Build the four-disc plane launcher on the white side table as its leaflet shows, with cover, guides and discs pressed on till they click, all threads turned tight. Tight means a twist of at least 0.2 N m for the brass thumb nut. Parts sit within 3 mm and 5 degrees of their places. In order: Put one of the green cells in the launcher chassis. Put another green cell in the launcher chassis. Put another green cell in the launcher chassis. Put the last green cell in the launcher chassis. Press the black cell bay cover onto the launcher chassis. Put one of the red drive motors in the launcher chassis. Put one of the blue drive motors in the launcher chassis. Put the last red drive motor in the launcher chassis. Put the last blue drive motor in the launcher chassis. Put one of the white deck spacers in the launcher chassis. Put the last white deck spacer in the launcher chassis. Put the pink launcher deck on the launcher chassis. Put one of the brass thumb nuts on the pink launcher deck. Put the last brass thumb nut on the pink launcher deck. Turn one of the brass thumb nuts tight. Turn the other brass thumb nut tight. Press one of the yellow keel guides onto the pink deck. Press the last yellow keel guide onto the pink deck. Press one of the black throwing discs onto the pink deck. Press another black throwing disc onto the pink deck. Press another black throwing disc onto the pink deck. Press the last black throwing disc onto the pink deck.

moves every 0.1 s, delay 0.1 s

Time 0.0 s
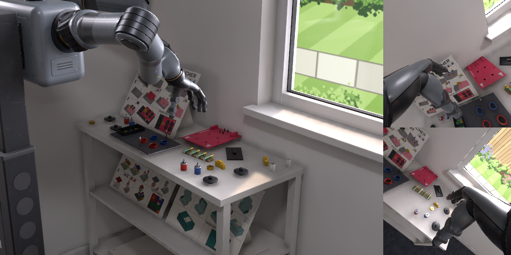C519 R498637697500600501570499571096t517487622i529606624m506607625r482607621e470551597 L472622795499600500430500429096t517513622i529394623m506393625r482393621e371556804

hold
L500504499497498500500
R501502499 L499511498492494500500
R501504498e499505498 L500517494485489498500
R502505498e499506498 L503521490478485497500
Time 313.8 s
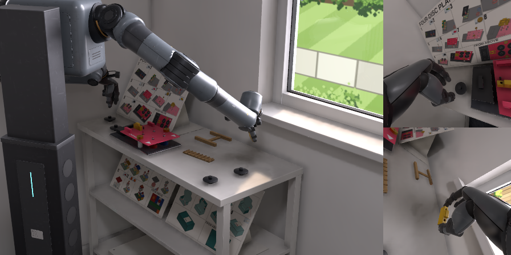C519 R561673738525594522498478598026t515516623i526574625m506545563r486542557e495592654 L418668815499600499477499403028t517475623i526431624m506430625r487459566e322622778

R445499532497493502500e507485500
R444500532498493502500e511484505
R445500531498493502500e515484511
R446500531497493502500e518484517 L501500500
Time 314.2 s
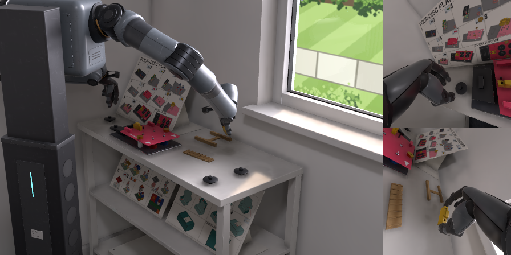C519 R535672754520596519488483598026t515516623i526574625m506545563r486542557e498585654 L417668815499600499477499403028t517475623i526431624m506430625r487459566e322622779

R446499532497493503500
R446499531497493503500t505520496
R447500530498493502500
R450499529498493502500
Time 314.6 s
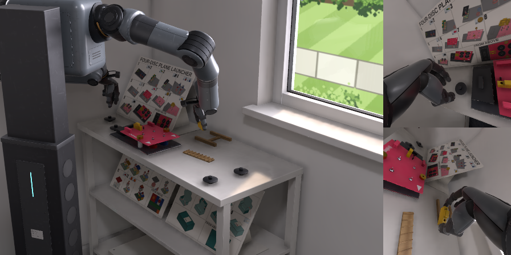C519 R511672768515598516478487597027t516516623i526574625m506545563r486542557e507577664 L418668815499600499477499403028t517475623i526431624m506430625r487459566e322622779

R452499527498494502500
R453499527498494502500e514496540
R452500527497494502500e509506537
R447500528497493503500e507510539
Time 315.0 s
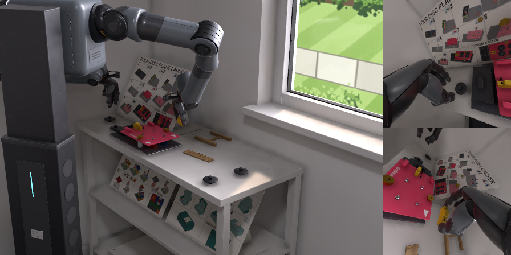C519 R490672780511598515470489595027t516516623i526574625m506545563r486542557e515573681 L418668816499600499477499403028t517475623i526431624m506430625r487459566e322622779

R445499530498493502500
R445500531498493502500
R446501531498493502500 L499500500
R449502529498493502500
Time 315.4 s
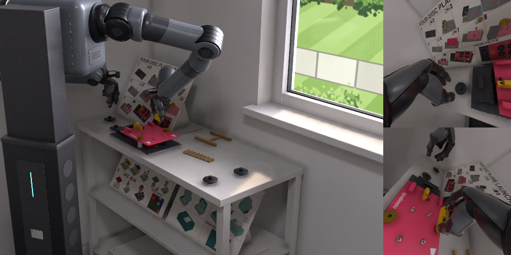C519 R466672793506599512460491591027t516516623i526574625m506545563r486542557e517579699 L418668815499600499477499403028t517475623i526431624m506430625r487459566e322622779

R458505524498494502500e492516540 L499500500
R473510516e492514528
R486510508500498501500
L501500499
